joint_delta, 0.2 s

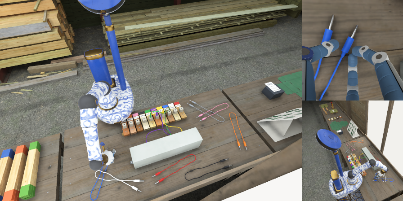R joints 11 52 0 90 7 68 -75, 453 -49 30, -46 21 -86, 50 86 -5, 19, tips 0 -36 147, 7 4 147, -8 5 147. Torso joints 578. Base. Camera 917 121 1092, -61 17 -77, 30 95 -3

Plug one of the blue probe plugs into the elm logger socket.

R499511500510501475503492t500505500i497499500m504497500
